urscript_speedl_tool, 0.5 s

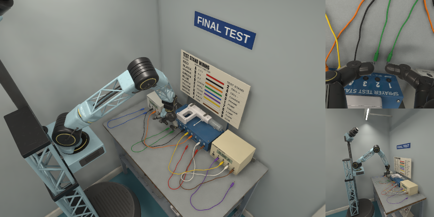R -3 1229 1092, -3 100 7, -74 -7 67, 20, tips 0 -23 158, 30 125 157, 0 20 160, -30 125 157. Camera 1326, -3 69 72, 100 4 0

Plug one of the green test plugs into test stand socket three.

speedl(in_tool([0.005, -0.006, 0.145, -0.10, 0.15, -0.01]), a=5)
rq_move(221)
set_thumb([0.000, 0.000, 0.000])
set_index([0.000, 0.000, 0.000])
set_middle([0.000, 0.000, 0.000])
set_ring([0.000, 0.000, 0.000])
